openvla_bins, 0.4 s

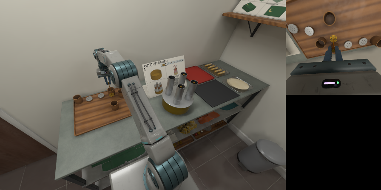R -261 -93 851, 0 71 71, -96 19 -19, 11. Base. Head -23 44. Camera 1544, 0 -71 -70

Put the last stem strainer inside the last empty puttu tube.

184 100 97 128 128 128 0 128 128 128 128 128
